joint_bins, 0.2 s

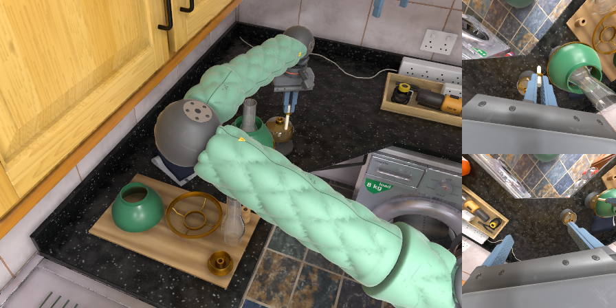R joints 140 49 -114 102 -57 98 -131, 689 -277 552, 0 0 -100, 0 100 0, 110. L joints 114 32 -105 105 -71 83 -140, 727 41 311, -1 0 -100, 50 87 0, 9. Torso joints 721. Base. Camera 53 752 1027, 58 -43 -69, -59 -81 1

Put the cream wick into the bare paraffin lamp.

128 128 128 128 128 128 128 255 123 112 129 105 128 128 122 15 127 128 128 128
